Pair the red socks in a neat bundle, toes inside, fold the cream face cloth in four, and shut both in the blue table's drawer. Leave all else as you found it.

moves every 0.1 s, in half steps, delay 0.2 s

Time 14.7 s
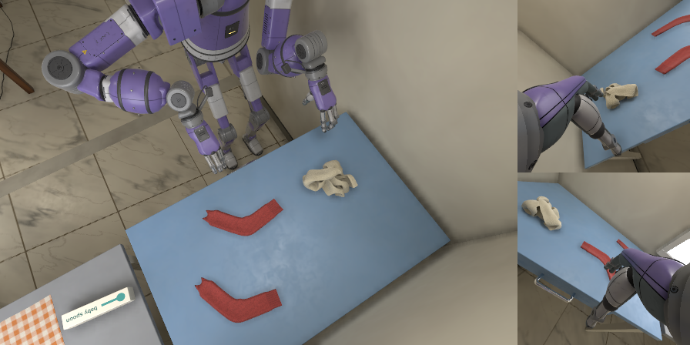C568 R465715350500600500554500416096t515488623i521606624m504606625r487607622e377654378 L548703381500600500446500584096t515512623i521394624m504394625r487393622e511711443

hold
R500508500e499516504 L500508500
R499532502504500501500e500544506 L499526502502500501500e496524499
R495562507507500505500e503560503 L499546502e493540495
R493578508509500505500e504562499 L500550500e491548495
R493576508507500505500e503556497 L500544500e494548494
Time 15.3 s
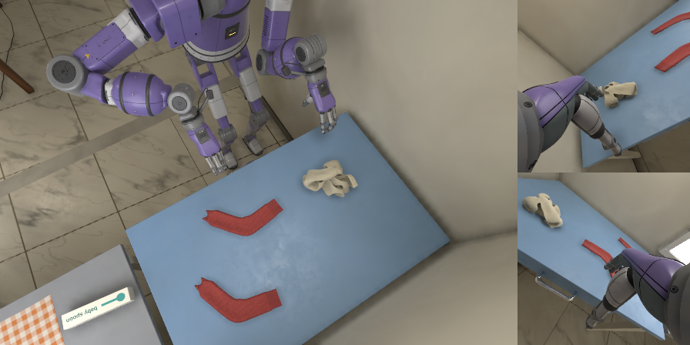C568 R465720351499600502554502416096t515488623i521606624m504606625r487607622e377659379 L547707381500600501446499584096t515512623i521394624m504394625r487393622e511713443

R495562509507500505500e502546494 L501534498e498544489
R497540508e503528492 L501520498498500499500e499532485
Le498514489
hold
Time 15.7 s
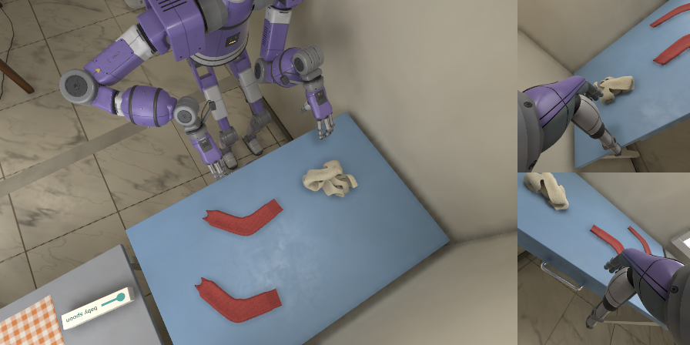C568 R463735353495600507554509416096t515488623i521606624m504606625r487607622e378672378 L548717381500600500446500584096t515512623i521394624m504394625r487393622e510724441

L500500500
hold
hold
R521484478494470498500t500504501i500496501m500496500r500496500 L503504461500502500500t500496501i500504501m500504500r500505500e535500491
R542468453491438497500t500510501i500490501m500490500r500490500 L508506424t500490501i500510501m500510500r500510500e571496479
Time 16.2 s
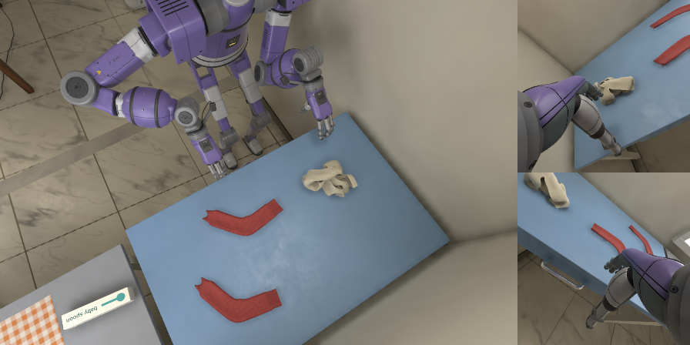C568 R463735353495600507554508416096t515488623i521606624m504606625r487607622e377672378 L548716381500600500446500584096t515512623i521394624m504394625r487393622e509725440

R555460441487424495500t500511501i500488501m500488500r500488500 L513506403498502499500t500489501i500512501m500512500r500512500e589488470
R555460441487424493500t500512500i500488500m500488500r500488500 L513506403498504499500t500488500i500512500m500512500r500512500e588482468
R552462444487424493500t500512500i500489500m500488500r500488500 L510506406498504499500t500488500i500511500m500512500r500512500e584474466
R552464442487424493500t500512500i500489500m500488500r500488500 L511506404498504499500t500488500i500511500m500512500r500512500e582466466
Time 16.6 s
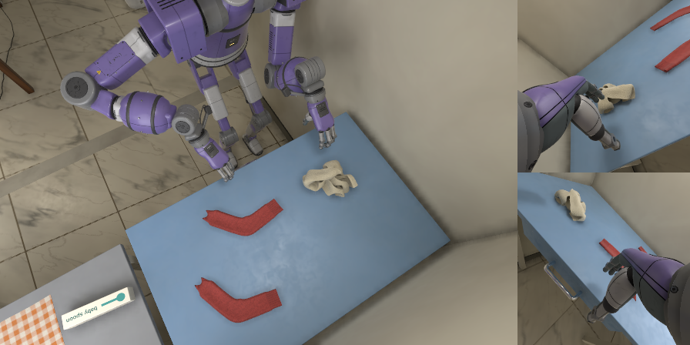C568 R472729344496600499583502445081t515498624i521594626m504596625r488596622e381673374 L549717366500600500447500585081t515502624i521406626m504405625r488404622e525722435

R552472442487426493500t500513500i500489500m500488500r500488500 L513506405t500487500i500511500m500512500r500512500e575460463
R552476442487426493500t500512500i500489500m500488500r500488500 L513508405496502501500t500488500i500511500m500512500r500512500e569452461
R554484443487428495500t500506500i500497500m500493500r500495500 L512508402496504501500t500494500i500506500m500507500r500505500e563444459
R555492441487428495500t500507499i500495499m500498499r500495500 L512508400t500493499i500505499m500502499r500505500e557434454
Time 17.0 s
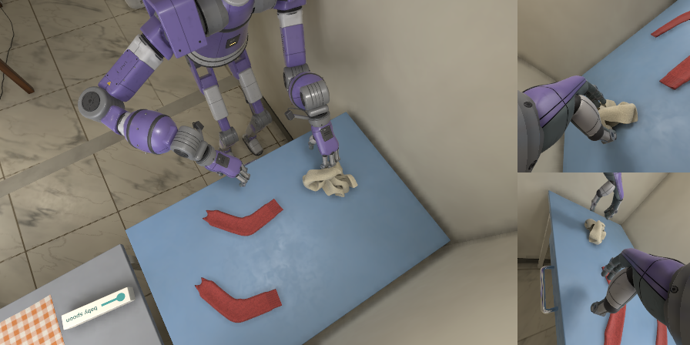C568 R481723333503600491599496489056t515511624i521582626m504582625r488582622e389682369 L551718349501600500449501586055t515489624i521418626m504418625r488418622e537716429

R553504440489432496500t500499500i500497500m500498500 L512510402t500501500i500503500m500502500r500502500e545426452
R554508438489434496500t500503500i500496500m500497500r500497500 L512512402498502499500t500497500i500503500m500503500r500503500e531418448
R554512437487434495500t501510499i500494500m500496500 L511512398498504499500t500491499i500506500m500504500e516408442
R551512442487438495500t500501500i500499500m500499500 L511512404496504501500t500499500i500501500m500501500e497408442
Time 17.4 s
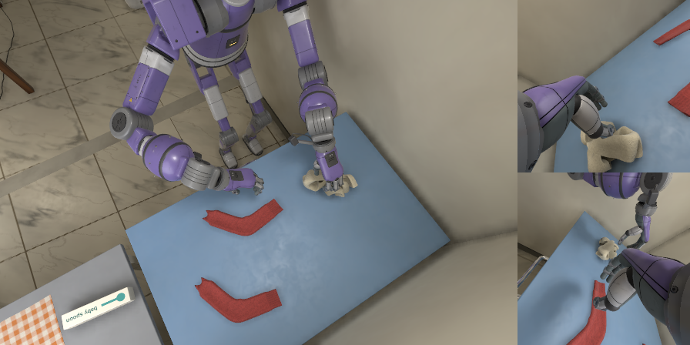C568 R495721319514598487589494545040t515519624i521574625m504575625r488574622e417690356 L554721326501600499451501587040t515481624i521427625m504425625r488426622e550698416

R530508464492460497500t500505499i500496499m500498499 L510504438496502501500t500495499i500503499m500502499e492438463
R509502486t499496501i500502500m500500501 Lt500503500i500498500m500500501
Rm500500501
Lt500503501m500499501
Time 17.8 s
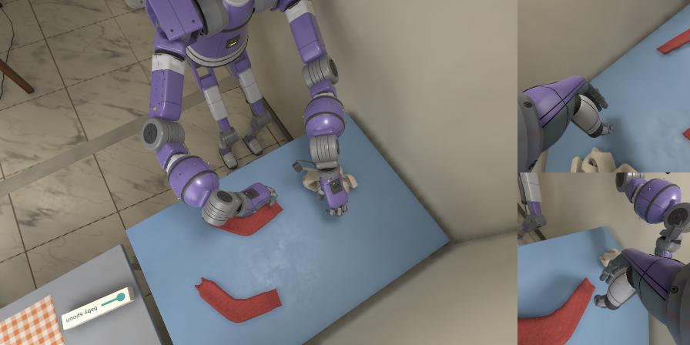C568 R504722310521597488568495574033t515524624i521571625m504572625r488573622e433686350 L556723311501600499452502588033t515477624i521430625m504428625r488427622e549685408

Rt500499500
Rm500500499
R500502500
R500502500
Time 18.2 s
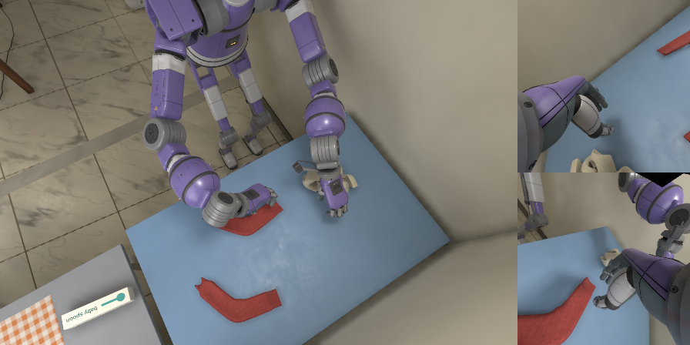C568 R503722310521597487567495574036t515521625i521572625m504572626r488573622e434686350 L556723311501600498452503588036t515479624i521428625m504427626r488427622e550686408

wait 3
B501499499
B506494496
B512488493
B519481489
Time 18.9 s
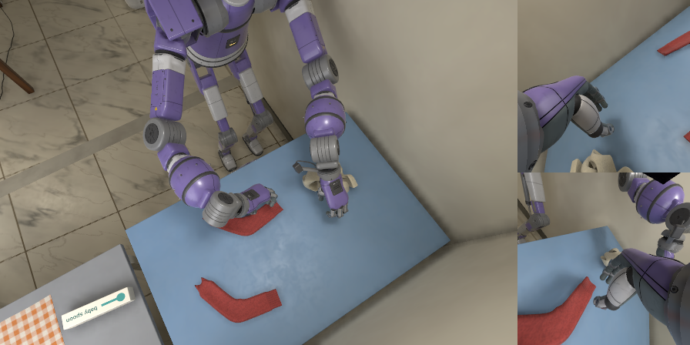C568 R503723310521597487568495574036t515521624i521572625m504572625r488573622e434686350 L556723311501600498452503588036t515479625i521428625m504427626r488427622e550686408

B525475485
B530470482
B533467479
B535464478
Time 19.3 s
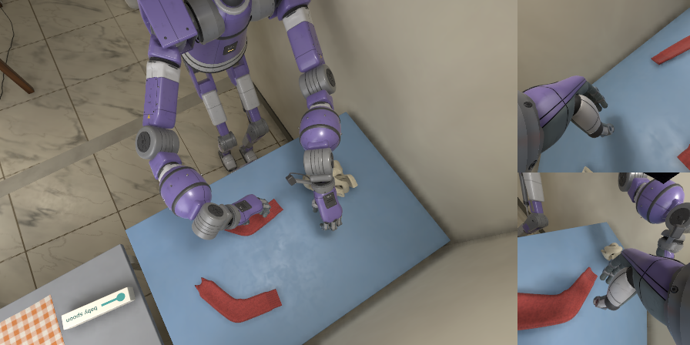C568 R495722297520597486570496571036t515521624i521572625m504572625r488573622e425686338 L548723296501600498456503590036t515479625i521428625m504427626r488427622e544686390

B536463477
B536464478
B535465478
B532467480
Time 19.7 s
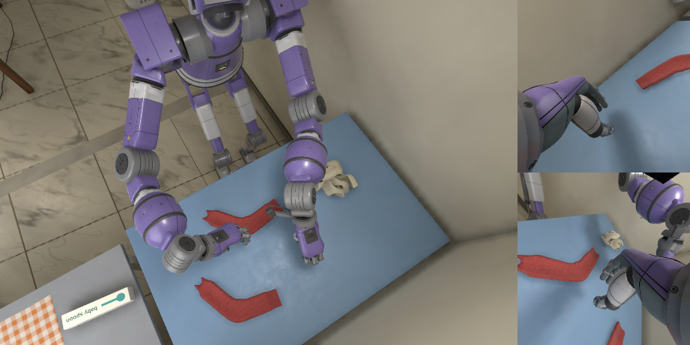C568 R479723275519597485575495566036t515521624i521572625m504572625r488573622e412686320 L532723270501600498462503592036t515479625i521428625m504427626r488427622e534686365

B529470482
B524476485
B519482488
R502498502 B513488492
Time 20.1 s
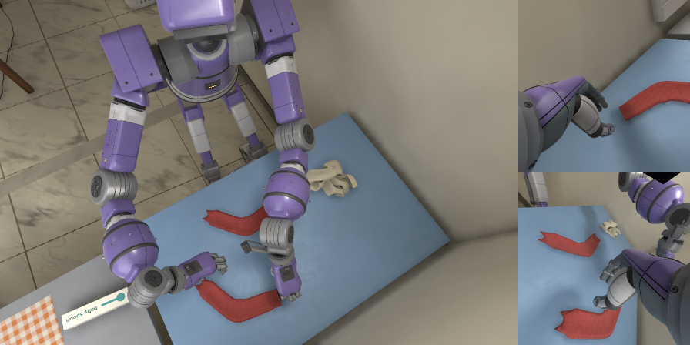C568 R464723256519597484578495562036t515521624i521572625m504572625r488573622e401686306 L516723249501600498467502594036t515479625i521428625m504427626r488427622e525685344

B506494496
hold
hold
hold
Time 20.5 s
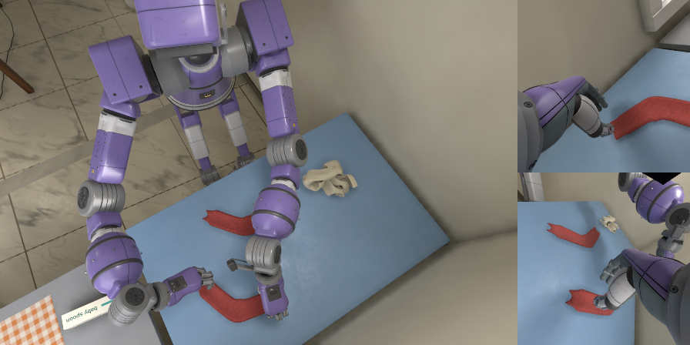C568 R459723250518597484580495560036t515521624i521572625m504572625r488573622e398686303 L511723242501600498469502595036t515479625i521428625m504427626r488427622e522685339

hold
hold
hold
hold
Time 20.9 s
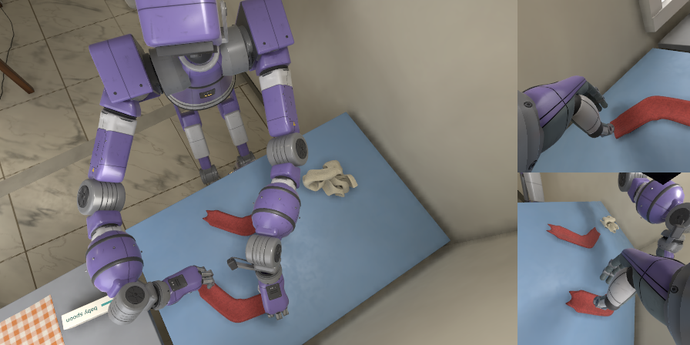C568 R459723251518597483580495560036t515521624i521572625m504572625r488573622e398686303 L511723242501600498469503595036t515479625i521428625m504427626r488427622e522686339

E500503
E500514
E500524
E500524
hold
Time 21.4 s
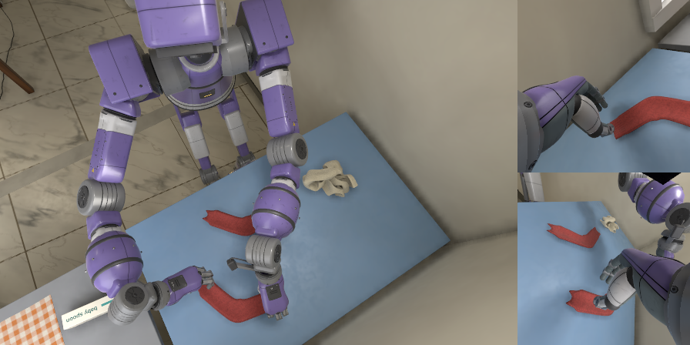C568 R459723250518597483580495560036t515521624i521572625m504572625r488573622e398686303 L511723242501600498469503595036t515479625i521428625m504427626r488427622e522686339

hold
hold
hold
hold
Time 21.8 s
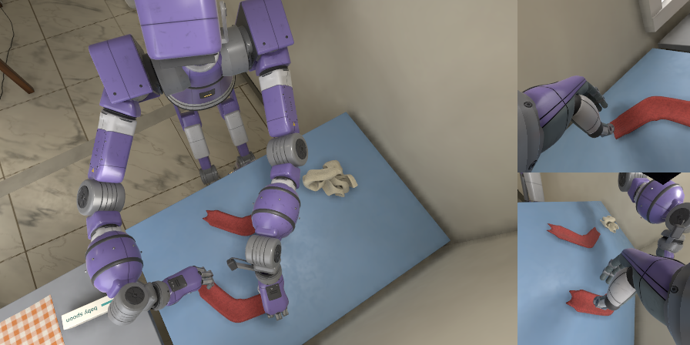C568 R459723250518597483580495560036t515521624i521572625m504572625r488573622e398686303 L511723242501600498469503595036t515479625i521428625m504427626r488427622e522686339

hold
R503538496493498493500 L503538496500516486500e506500501
R506576491488498488500 L505576493503532472500e504494499
R506592491486498488500 L508590491503534468500e499494496
R506578491488498488500 L508576491502530474500e489494494
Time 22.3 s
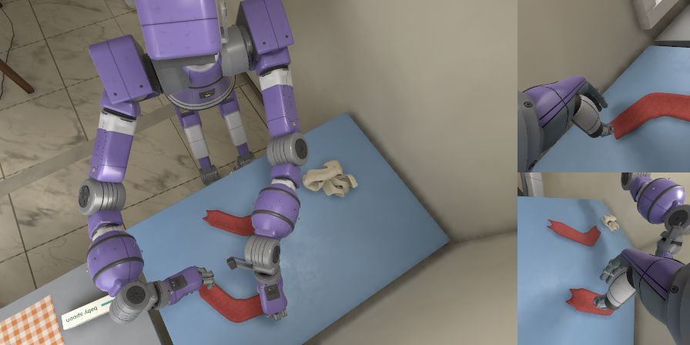C568 R460728250521596481579495561036t515521624i521572625m504572625r488573622e398687303 L512728242508600498476504597036t515479625i521428625m504427626r488427622e522685339

R503566494491498492500 L505566495501522482500e485498495
R503550496493498495500 L503550496500514490500e482496497
R500538498 L500538500501506496500e482500497
R500530500t500503500i500498500m500498500r500497500 L500530500t500497500i500502500m500504499r500503500e482502499
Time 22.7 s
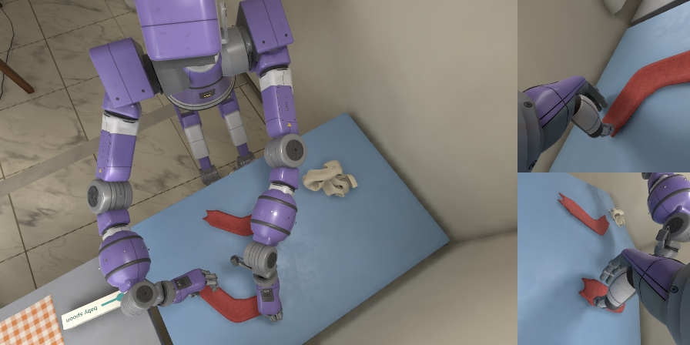C568 R461743248528592474578494563036t515521624i521572625m504572625r488573622e399695307 L514743240524597496496505600036t515479625i521428625m504427626r488427622e520684338

R500518500502500498500t500505500i500495500m500496500r500495500 L500520500498500500500t500494500i500504500m500506499r500505500e494502499
Rr500495500 Li500504500r500505500e504500503
R500506500503498496500t501505500i500495500m500496500r500495500 L502506500498500500500t501494500i500504500m500505500r500505500
R502506498503498496500t502506500i500495500m500496500r500495500 L502506498498500502500t501494499i500504500m500504500r500505500
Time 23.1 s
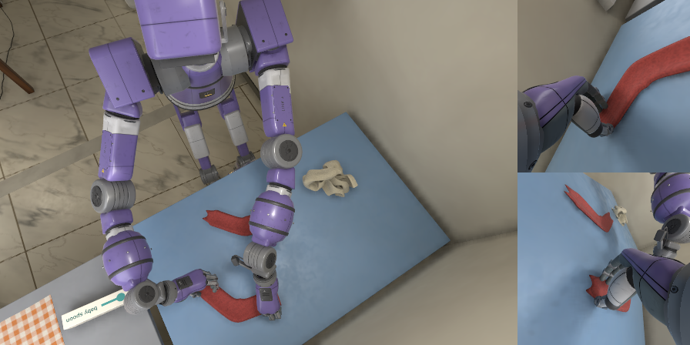C568 R461747248530592473577493563032t513523624i521569625m504570625r488570622e400696308 L513747240525597495498506600031t514478625i521431625m504432625r488431622e517684337

R502506500505498497500t502506500i500495500m500496500r500495500 L502506500496502501500t501493499i500505500m500504500r500505500e518500501
R502506500505498497500t502506500i500495500m500496500r500495500 Li500505500m500504500r500505500e516498503
R502506500505498497500t503507500i500495500m500496501r500495500 L502506500496500499500t502495500i500505500m500504500r500505500
R502506500505498497500t503507500i500495500m500496501r500495500 L502506500496500499500t502496500i500505500m500504500r500505500
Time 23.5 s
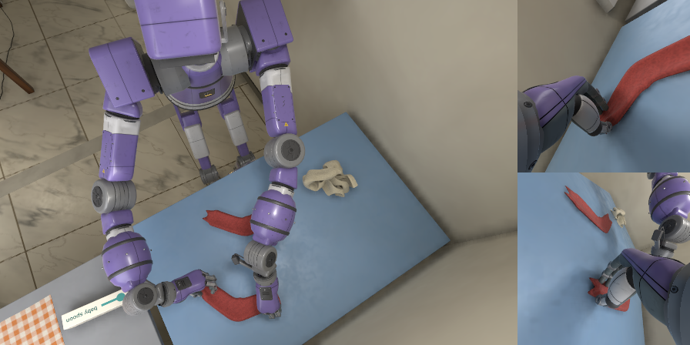C568 R461747248532591475577491564023t512526625i521564625m504565625r488564622e401696307 L513747240525597493499507600021t513473624i521436625m504437625r488437622e520684338

R500506500505498497500t503507500i500495500m500495500r500495500 L502506500t502496500i500505500m500504500r500505500
R502506500505496497500t503508500i500495500m500494500r500495500 L502506500498500502500t502495500i500505500m500504500r500505500
R502506500505498497500t503508500i500494500m500494500r500494500 L502506498496500501500t502495500i500505500m500504500r500505500
R502506500505498497500t503508500i500494500m500494500r500494500 Lt502494500i500506500m500505500r500505500e510500502
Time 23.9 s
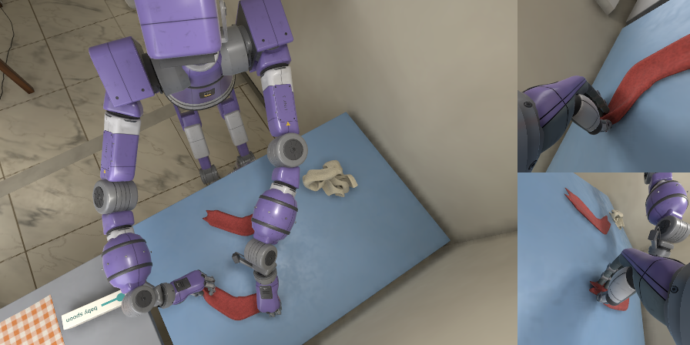C568 R461747247534591477576488564012t512531625i521558626m504560626r488557622e402696307 L513747240525596491499509600013t513470624i521442626m504442625r488443622e522684338

R500506500505498497500t503508499i500494499m500494499r500494500 L502506500498500500500t502494500i500506500m500505500r500505500
Rt502509499i500493498m500494499r500494500 L502506500498500500500t502494500i500506499m500505500r500506500
Rt502508499i500493498m500494499 L500506500498500500500t501494500i500507498m500505500
Rt502504499i500497499m500493499 Lt501493500m500505500
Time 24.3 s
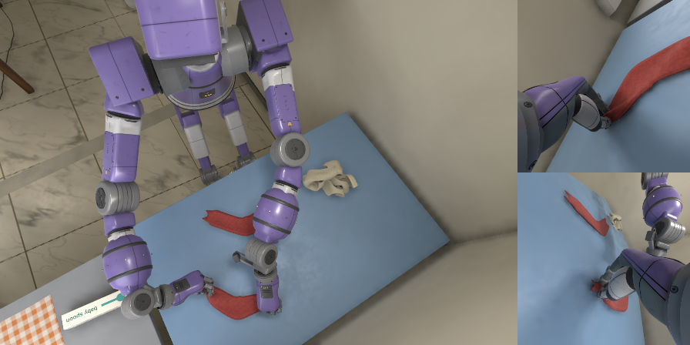C568 R461747248537591479574484565001t513537625i521554626m504554626r487550622e404695306 L514747240525596489499511599002t514465625i521447626m504447625r488449622e524684339

Rt503509497i499494498m500496497 Lt501495499i500503499m500502499
Rt503515495i499491497m501494496 L502508500t502488496i499508497m500504497
Rt504521493i499488496m501493496 Lt503482494i499511496m500506497
R498500498 L502500498t503480493i498512495m501507497
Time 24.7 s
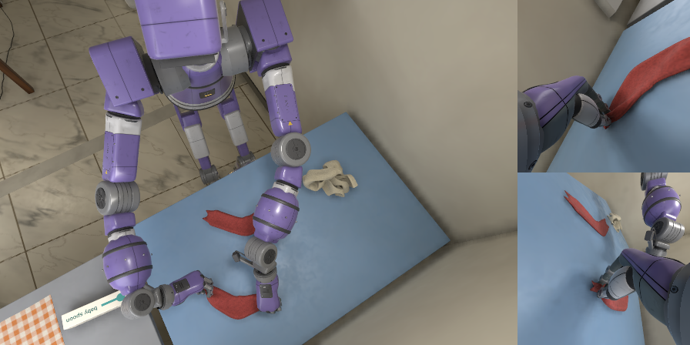C568 R461747248537591479574484565001t513537626i521553626m503553627r488547622e404695306 L513747240525596488500512599000t513464626i521449626m504449626r488453622e524684339

R498474489 L500474488
R496444477 L498444475m501506497
R497416469t503519494i498490496m500493497 L495418469t503485496i500510497m500505498
R495408469t502515496i498493498m500494498 L495408471t503489497i501508497m500504498
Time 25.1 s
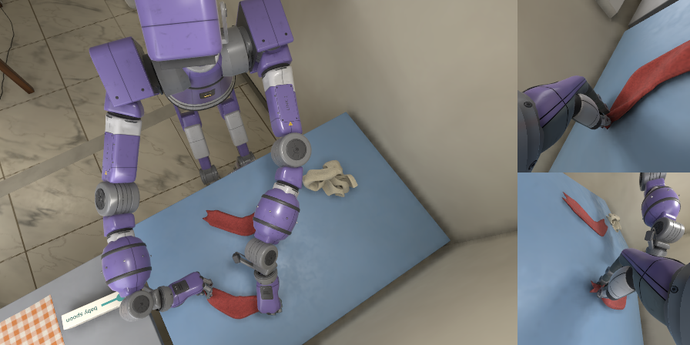C568 R461744246537591480574484565001t513537626i522552626m504553627r488547622e404694305 L514744239525596488499512599000t513464625i520449626m504449626r488453622e524684338

R495412479502498502500t502513497 L495410481500498502500e500448486
R499424494503496505500t503513496m501494497 L498424500499496504500e529456497
R502448523505492509500 L502448535501492506500t502487496m500504498
R506474550506490511500 L507474570501490508500
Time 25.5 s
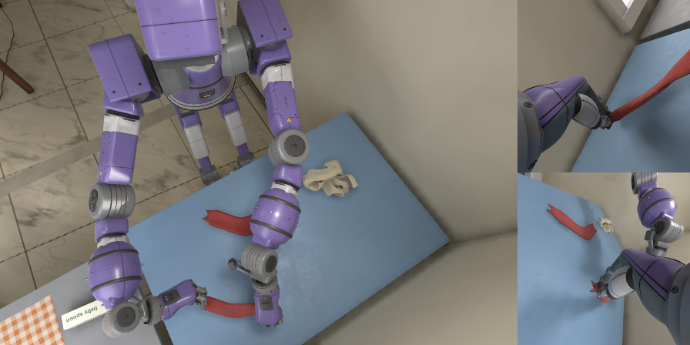C568 R460724241536591481573485566001t513537626i521553626m503553627r488547622e406683300 L512724234524596488498512599000t514465626i522451625m504450626r488453622e524672335

R509490570508488513500t503514496 L511490595500488510500t502486496
R510496577510488516500t503516496i499491497 L509498605502486511500t502484495i499507497m500504498
R511500581509486518500t503517495i499490497m500494497e471514514 L508502609502484512500t502483495m500505498
R509502581510486516500t503519494i499489496m500493497 L508502609502484512500t502481494i498508497e574514555
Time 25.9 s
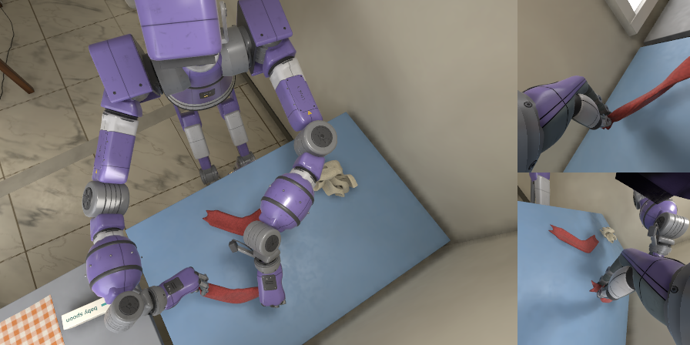C568 R461720252529595487570488570001t513537626i521553626m504553627r488547622e401686302 L514720249519598490490512599000t514465626i522452625m504450626r488453622e539673341

R509502583510486516500t503520494i499489496 L510502611502484512500t503480494i498509497e567512558
R511500583510486516500t504522492i499488495m501492496 L508502609502484512500t503478493i498510496m501506497e559512558
R511498581510486516500t504521493 L508502609504486513500
R509502581511486518500 L508504609504486513500
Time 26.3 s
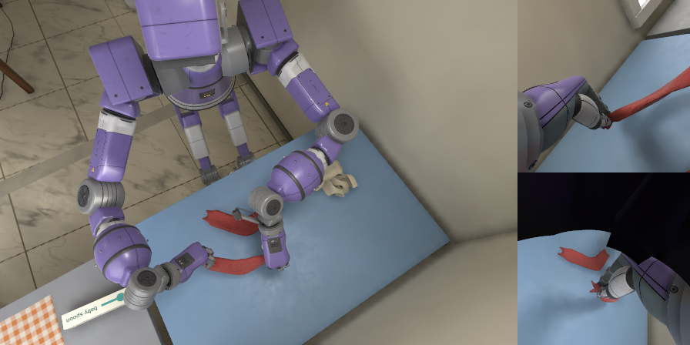C568 R463720271517598496563492577000t513538626i521553626m503554627r488547622e395689305 L515720274511599492477511597000t513464626i521450626m503451626r488453622e558677355

R509502579511488518500 L508502609502484512500
R510500577510488516500t503519494i499489496m501492496 L507502603502484511500e539508557
R506500550t503514496i499491497m501493497 L505502566503490507500
R503500517502496502500t502513496i499492497m501494497 L502502525
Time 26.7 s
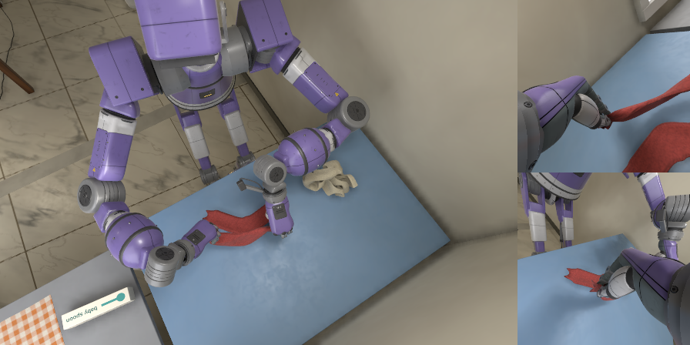C568 R464721286506600503558494581000t513538626i522553626m503554627r488547622e395691306 L516721294504600493468508594000t513464626i520450625m503451626r488453622e566680365

Lt503482494i500510496m501505497
R500500498502500500500 Lt503486496i500508497m501504498
Lt503487497i500507498m501503499
hold
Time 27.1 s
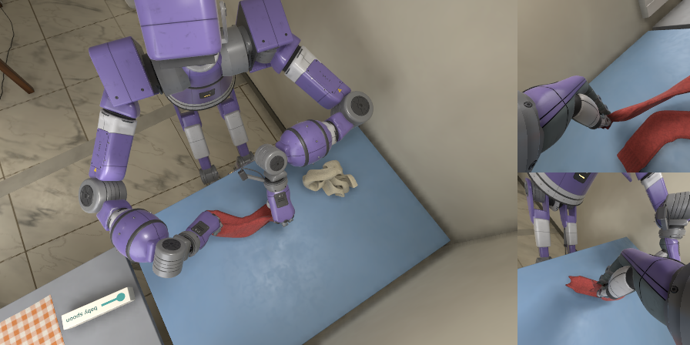C568 R464721290503600504556495583001t513538626i522553626m503554627r488547622e395692306 L517721299502600494465506593000t513465626i521451625m504451626r488453622e569680370

L500500500
Lm500504498
Lt502488496
hold
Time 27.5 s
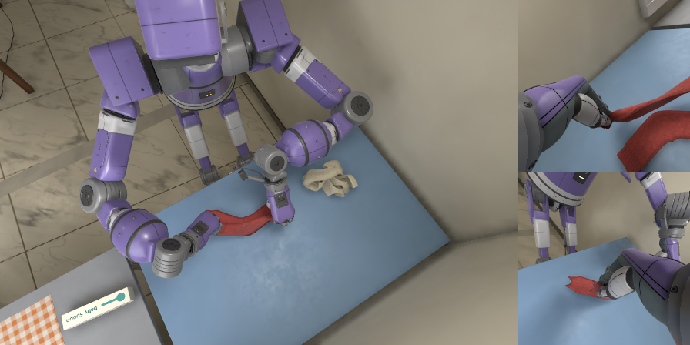C568 R464721291503600505556494583001t513538626i522553626m503554627r488547622e396692306 L517721299502600495465506593000t514464626i521449626m504450627r488453622e569680370

hold
R502504502 L500506502
R499534508 L499534508
R497564516 L498564514
R494576525 L496576524
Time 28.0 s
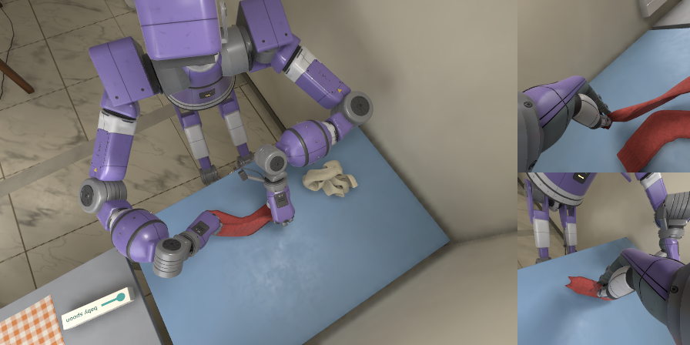C568 R465721291503600505556494583001t513538626i522553626m503554627r488547622e396692307 L517722300502600494465506593000t514464626i521450626m504451626r488453622e569680370

R492570533 L495570532
R491560539 L491560539e504526527
R493548539 L491550541
R494538536 L492538535
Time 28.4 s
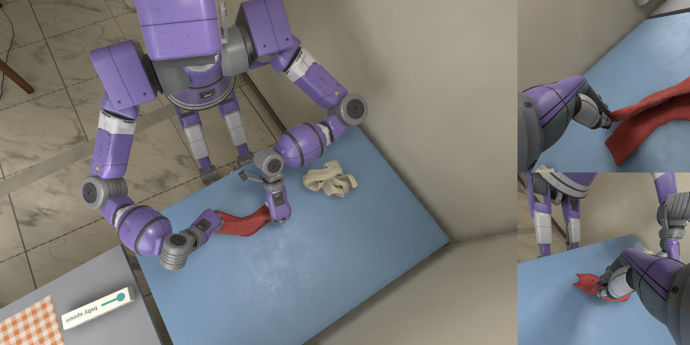C568 R463738298503600505556494583001t513538626i522553626m503554627r488547622e391699313 L516738306502600495465506593000t514464626i521450626m504451626r488453622e568688376

R495528528 L495528528
R496522524 L496522524
R496518522t502512497i499492498 L496518522i499507498m500503499
Rt502504499i499500500m500502499r499508501 L498510512500502500500t502496498i500498500m500495500r499492501
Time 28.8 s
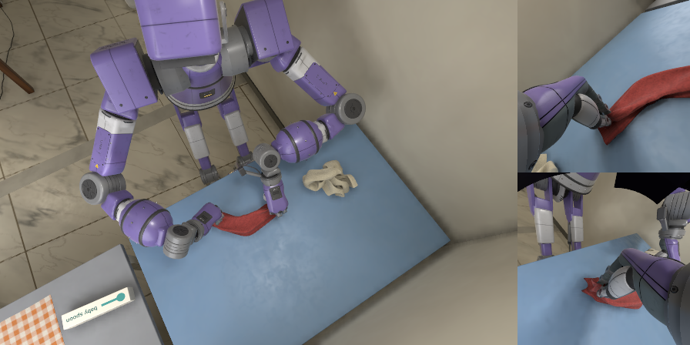C568 R462744304503600505556494583001t513538626i522553626m503554627r488547622e388702316 L514745313502600495465506593000t514464626i521450626m504451626r488453622e568692380

Rt501488500i499518502m500512500r498524502 L499502504t501511500i500485502m500478502r499480502
R500498500t502479499i499523500m501523500r499530501 L500498500t502521499i500472501m500469501r499470501
R500496500t501476499i500523498m501519499r500521500 L500496500t501522499i500472500m500478499r500479499
R500496500m501513498r502508498 L500496500t500514499i500482498m500488497r501490498
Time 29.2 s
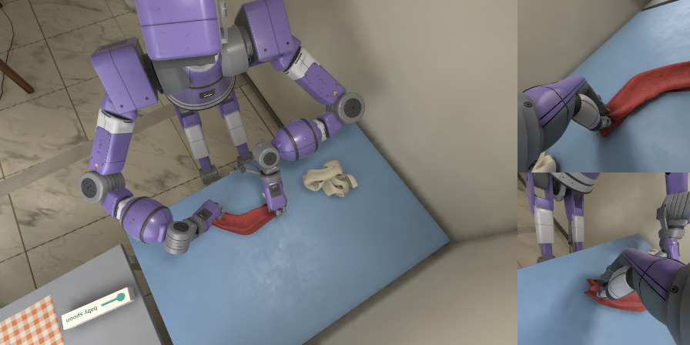C568 R462745305503600505556494583013t515534626i521562628m503561627r486562624e387703317 L514746314502600494466506594012t514469625i521445627m504438627r487439623e568692381

R500496500m500507499r501506498 L500496500i500491498m500496498r501493498
Li500497499
R500498500 L500498500r500496500
R500498500m500501500
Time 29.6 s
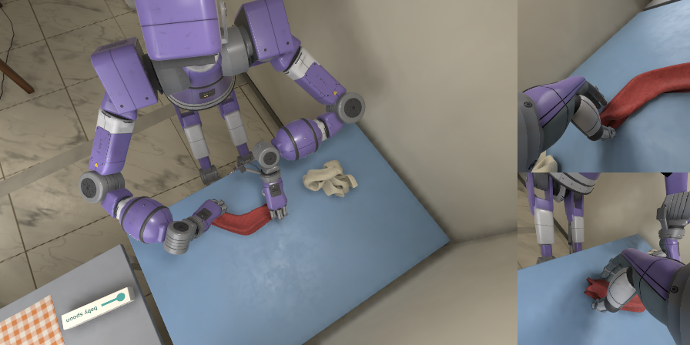C568 R462745306503600505556494583051t515513625i521580625m504579625r487579622e387702317 L514745314502600495466506594052t515487624i521420626m504420625r487420621e569692381

L500498500
R500498500
L500498500
hold
hold
